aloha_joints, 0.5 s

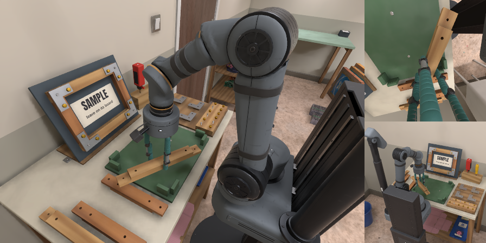R joints -75 82 3 127 -15 58 39, 354 124 83, 1 1 -100, -88 -48 -1, 52. Torso joints 700. Base. Camera 124 487 582, 32 -72 -62, -89 -46 7
[-1.308, 1.425, 0.055, 2.208, -0.263, 1.018, 0.677, 0.40, 0.700, 0.000, 0.000, 0.000]

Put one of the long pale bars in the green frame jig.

[-1.119, 1.628, -0.043, 2.358, -0.259, 0.961, -0.208, 0.36, 0.700, 0.000, 0.000, 0.000]
